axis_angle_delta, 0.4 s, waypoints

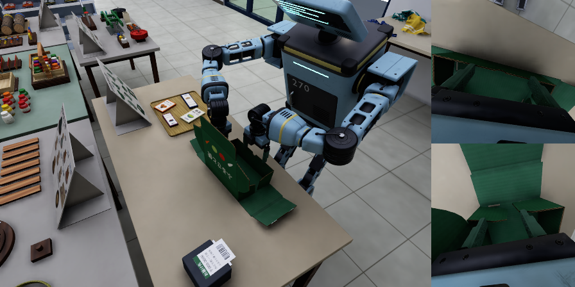R 521 -135 89, 1 0 -100, -100 -1 -1, 68. L 419 -3 90, -1 0 -100, 2 100 0, 109. Base. Camera 1051 527 888, -45 -58 -68, -79 62 -1

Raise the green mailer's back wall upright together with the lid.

right position: -1.1 0.0 -1.0; rotation: -0.03 0.99 0.16 1.2; gripper: 7.0
left position: 0.3 0.1 -0.5; rotation: 0.77 -0.28 0.57 1.3; gripper: 11.0
base: 0.0 0.0 0.0
